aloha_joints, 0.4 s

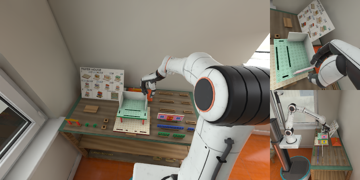R joints -5 14 107 17 49 -73, 600 131 1020, -12 -8 -99, 69 71 -14, 31, tips 22 40 177, 33 93 178, 9 93 178, -14 57 94, -30 56 84. Torso joints 545. Base. Camera 23 166 1615, 71 8 -70, 11 -99 0
[-0.081, 0.236, 1.863, 0.305, 0.856, -1.273, 0.23, 0.022, 0.040, 0.177, 0.033, 0.093, 0.178, 0.009, 0.093, 0.178, -0.014, 0.057, 0.094, -0.030, 0.056, 0.084, 0.545, 0.000, 0.000, 0.000]

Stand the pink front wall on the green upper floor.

[-0.143, 0.111, 2.058, -0.039, 0.517, -0.560, 0.23, 0.022, 0.040, 0.177, 0.033, 0.093, 0.178, 0.009, 0.093, 0.178, -0.014, 0.057, 0.094, -0.030, 0.056, 0.084, 0.545, 0.000, 0.000, 0.000]
